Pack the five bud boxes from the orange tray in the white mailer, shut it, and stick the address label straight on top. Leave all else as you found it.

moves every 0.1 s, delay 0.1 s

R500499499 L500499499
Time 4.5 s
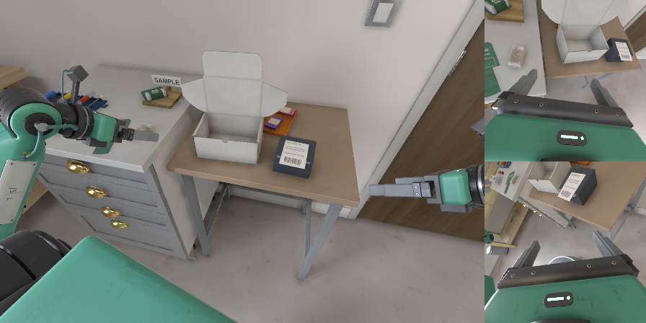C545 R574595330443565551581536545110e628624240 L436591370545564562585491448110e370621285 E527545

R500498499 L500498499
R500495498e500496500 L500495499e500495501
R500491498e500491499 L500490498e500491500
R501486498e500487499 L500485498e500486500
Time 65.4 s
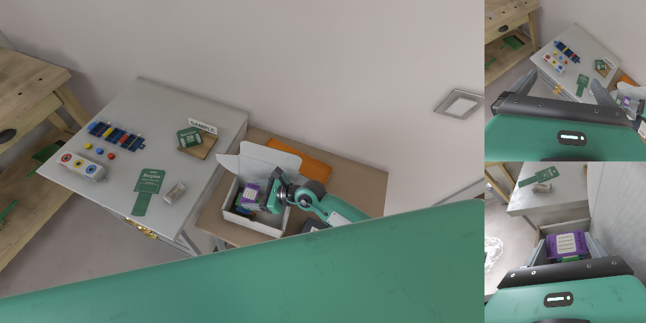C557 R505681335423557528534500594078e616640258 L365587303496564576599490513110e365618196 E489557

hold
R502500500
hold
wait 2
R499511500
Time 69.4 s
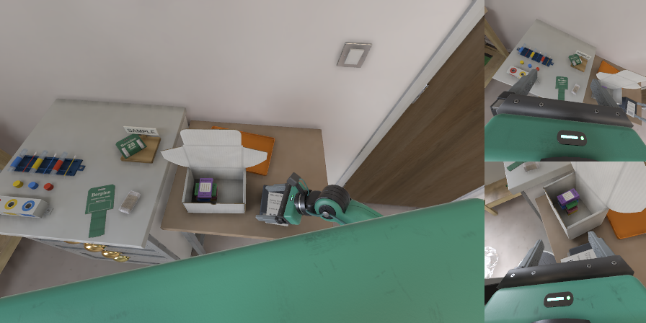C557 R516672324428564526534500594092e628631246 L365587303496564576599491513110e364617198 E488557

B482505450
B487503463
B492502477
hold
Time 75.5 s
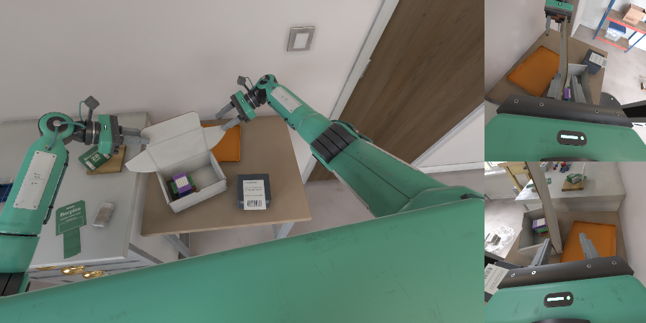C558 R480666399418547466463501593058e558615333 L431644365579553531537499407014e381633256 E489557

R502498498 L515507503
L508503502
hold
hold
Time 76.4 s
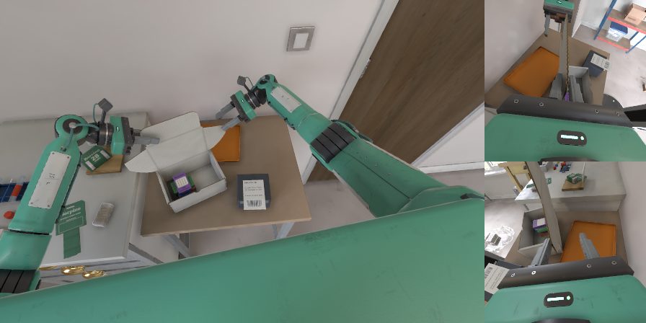C558 R480665399418547466463501593058e557614334 L434647366579553531538499407004e382634257 E489557

hold
R502498497
R504498488
R506498476
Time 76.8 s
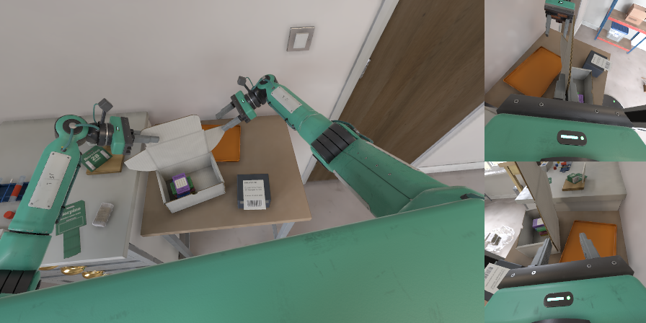C558 R480665398418547466463501593058e560617332 L434647366579553532538499408002e383634257 E489557

R503499467
R497498463
R487498465
R478498471e497514486
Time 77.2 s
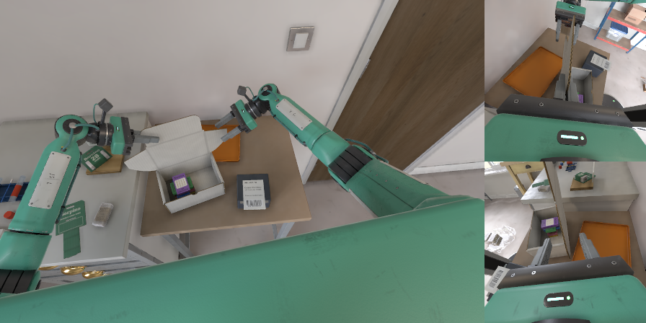C558 R478665384418547467463501593058e571627323 L434647366579553531538499407002e382634257 E489557

R470498479500499501500
R467499485500498500482
R470499492500495500500
R478499497500494500500
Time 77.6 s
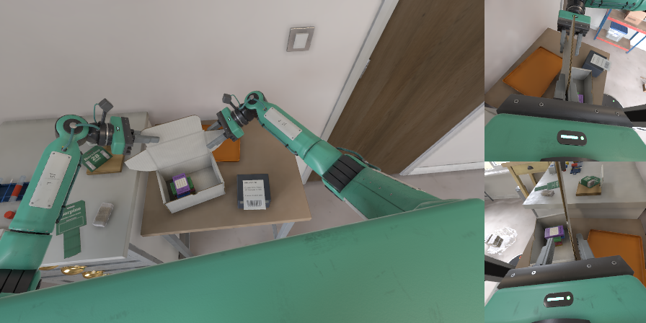C558 R466665377420547464459501591040e564629322 L434647367579553531538499407002e382634258 E489557

R488498499500496500500
hold
R500499498500500500460
R501499498500500501500
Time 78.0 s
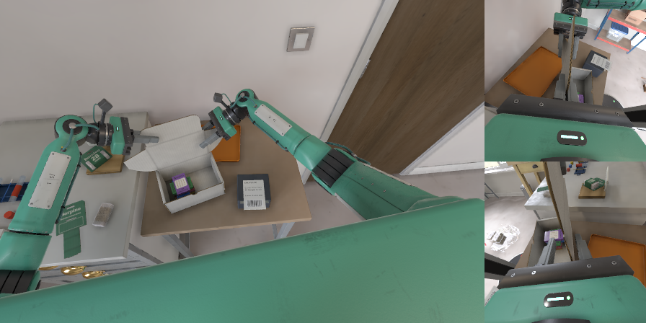C558 R462665377421547461457502590021e560627323 L434647366579553531537499407002e382634257 E489557

R501500498
hold
L500499501500498500524
hold
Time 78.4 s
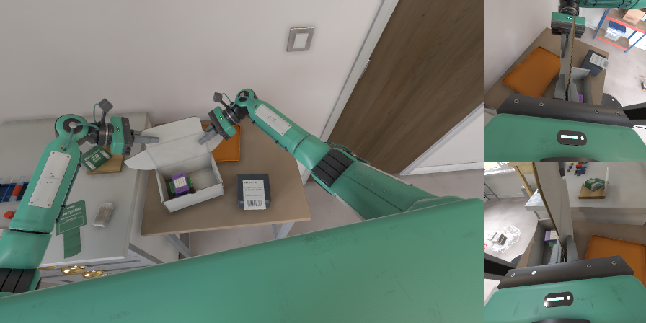C558 R462665377421547461457502590006e559627324 L434647366579553530536498407012e382634258 E489557

hold
hold
hold
hold
L493495498
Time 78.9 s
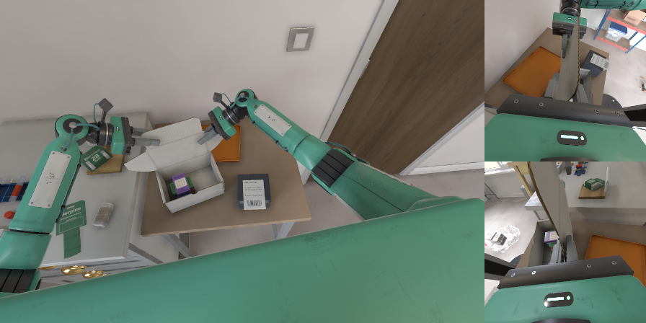C558 R462665377421547461457502590006e559627324 L434647366579553531537498407026e382634258 E489557

L484490496501500500493e494497499
L473486494501499500500e490494496
L466486493500497500488e487493492
L464498495500492501500
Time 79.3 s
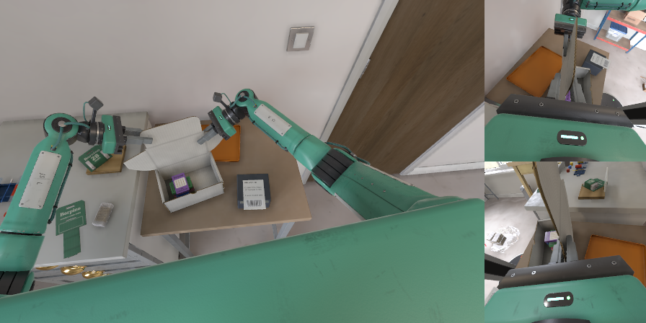C558 R462665377420547461457502590006e560627323 L426643365579553532538499408009e378631255 E489557

L467513497500487502495
L470524498500485502500
L474530498500485501500
L481535496500490501500
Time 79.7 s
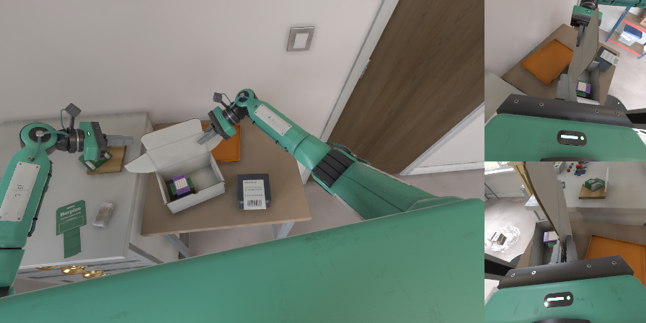C558 R462665377421547461456502590006e560627324 L412649364570554546555500416000e376633245 E489557

L489536491
L501528481501499500500e508509481
L512518472e507509473
R503500498502500501500 L524508469e505507472
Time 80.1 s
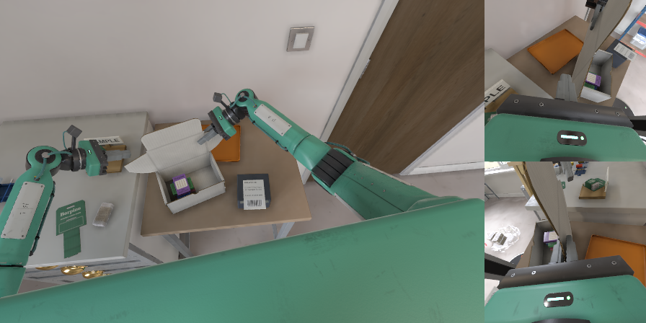C558 R462665377421547461456502590006e560627324 L408663358567554551560500420000e379636235 E489557

R503500497504500502500 L532501473e505506476
R503500494507500503500 L541501480e509508484
R500500490510500504500 L546502486e514510491
R503502489514501506500 L538506489
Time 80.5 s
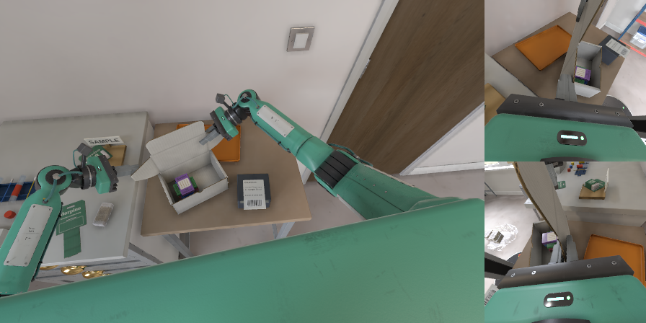C558 R464665376420547463455495589007e564629321 L421665348567554551560501420000e381639226 E489557

R504502487517502507500 L529509489
R503504485519502507500 L520513489
R500506484520502506500 L516518487
R500510487521504507500 L513518489499501500500
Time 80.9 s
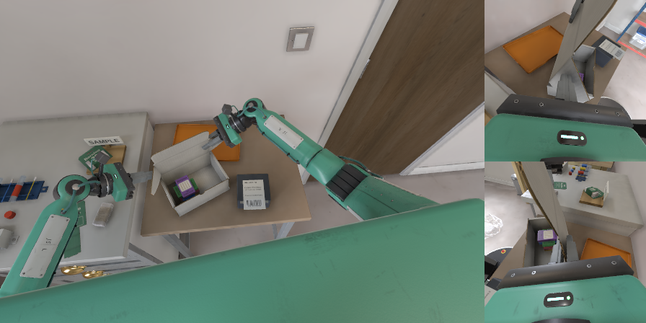C557 R466665371416545470455472585008e571635315 L429669344566554552561501421000e384641222 E488557

R501513487522505508500 L512517489
R501514485520504511500 L509515490
R502517484520503511500 L504515489
R500520485519502511500 L495508489497503502500
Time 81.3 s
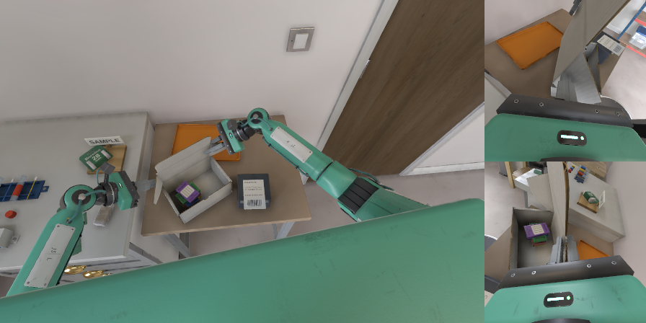C557 R468666368412546484459448575012e579639307 L430673340567553552561501421000e385641218 E489557

R499522486517502510500 L488494493496505505500
R500524487515502509500 L486475502495508509500
R501527485514501509500 L490466507493510511500e474483531
R503528485512500508500 L499464507493510510500e480486534
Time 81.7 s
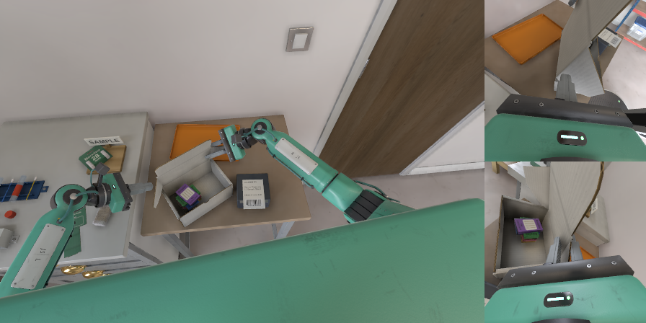C557 R468666366409541493465433565020e581642302 L426668338566562543554501416000e376635225 E488557

R505529486510500507500 L510465505494508508500
R502500501499500500500 L502513498502496497500
hold
hold
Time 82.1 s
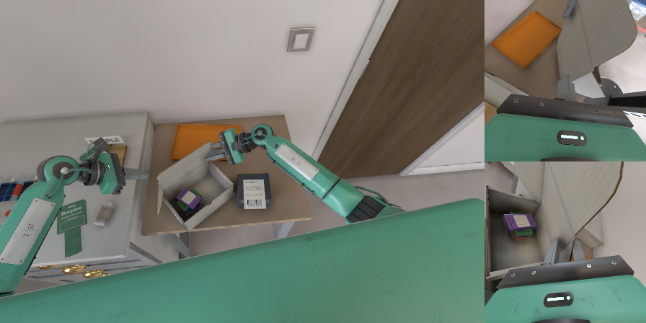C557 R468666366411545493462434565017e582640304 L426666338565565539551500414000e376635225 E489557

hold
hold
R498504498
R498503498
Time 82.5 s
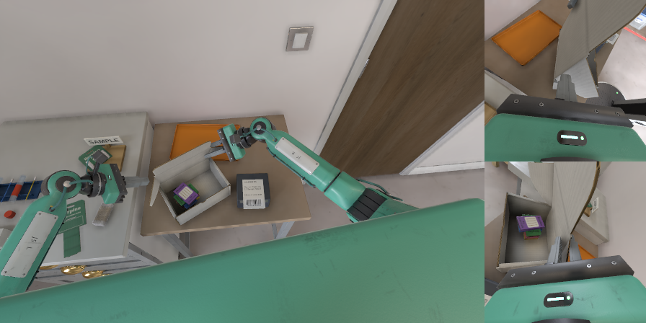C557 R468665366411545492461435565014e582640304 L425665339565564540552501415000e375635225 E489557

R498502499 L500500500
R498501499
R498500499
hold
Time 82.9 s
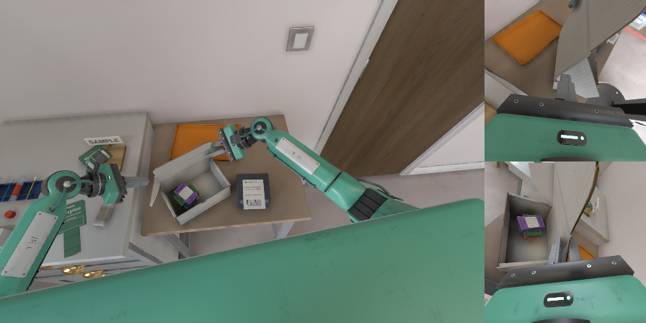C557 R469665365411545492461435565013e582640304 L425665339565564540552501415000e375635225 E489557

R497499499
R498500498
R498499499
hold
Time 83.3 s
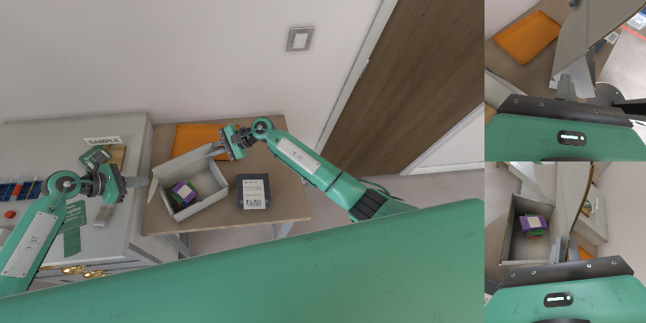C557 R469664365411544492462434565011e583640303 L425665339565564540552501415000e375635225 E489557

R497501500503501506497 L498497498
R496502501501501504500 L492491494
R495503502497500502500 L486484492500501500510
R494504503493499499507 L483479494501502499507
